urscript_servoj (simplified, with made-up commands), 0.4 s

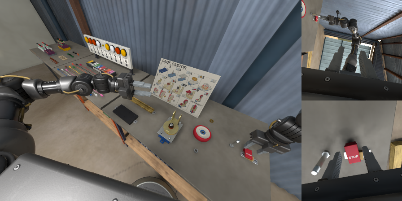R joints 108 63 -127 112 -67 0 -26, 428 -451 50, -1 0 -100, -31 -95 0, 46. L joints 82 61 -92 125 1 26 -9, 442 104 324, 0 -100 0, 0 0 100, 34. Torso joints 740. Base. Camera 129 18 597, 68 16 -72, 23 -97 0
right: servoj([1.8813, 1.1000, -2.2226, 1.9590, -1.1757, -0.0030, -0.4486])
right: rq_move(149)
left: servoj([1.4378, 1.0644, -1.6104, 2.1769, 0.0213, 0.4565, -0.1625])
left: rq_move(177)
set_torso([0.740])
set_base([0.000, 0.000, 0.0000])

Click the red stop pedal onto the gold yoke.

right: servoj([1.8677, 1.0993, -2.2205, 1.9572, -1.1661, -0.0143, -0.4473])
left: servoj([1.4376, 1.0636, -1.6103, 2.1757, 0.0216, 0.4574, -0.1625])
set_base([0.000, 0.000, 0.0002])
